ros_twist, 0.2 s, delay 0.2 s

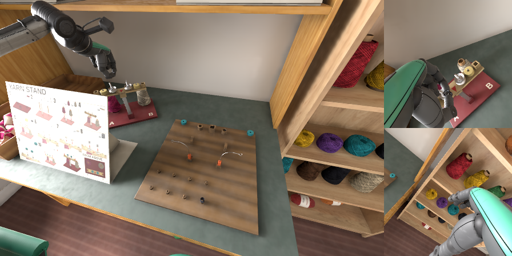R 352 -371 436, 0 0 -100, 100 0 0, 96, tips 15 -12 123, 21 106 124, 4 106 125, -13 107 122, -28 104 102. L 584 415 261, 6 -6 -100, -95 -31 -4, 1, tips 17 -34 106, 18 -57 108, 6 -43 67, -10 -41 60, -21 -40 54. Base. Head 12 39. Camera 126 18 508, 70 17 -70, 21 -98 -2

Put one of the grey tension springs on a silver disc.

right_twist: {linear: {x: 0.000, y: 0.000, z: 0.000}, angular: {x: 0.00, y: 0.00, z: 0.00}}
right_gripper: {position: 0.096}
right_thumb: {thumb_x: 0.000, thumb_y: 0.000, thumb_z: 0.000}
right_index: {index_x: 0.000, index_y: 0.000, index_z: 0.000}
right_middle: {middle_x: 0.000, middle_y: 0.000, middle_z: 0.000}
right_ring: {ring_x: 0.000, ring_y: 0.000, ring_z: 0.000}
right_little: {little_x: 0.000, little_y: 0.000, little_z: 0.000}
left_twist: {linear: {x: 0.052, y: 0.086, z: -0.090}, angular: {x: -0.01, y: 0.00, z: 0.02}}
left_gripper: {position: 0.000}
left_thumb: {thumb_x: 0.000, thumb_y: 0.000, thumb_z: 0.000}
left_index: {index_x: 0.000, index_y: 0.000, index_z: 0.000}
left_middle: {middle_x: 0.000, middle_y: 0.000, middle_z: 0.000}
left_ring: {ring_x: 0.000, ring_y: 0.000, ring_z: 0.000}
left_little: {little_x: 0.000, little_y: 0.000, little_z: 0.000}
cmd_vel: {linear: {x: 0.000, y: 0.000}, angular: {z: 0.00}}
head: {pan: 0.00, tilt: 0.00}
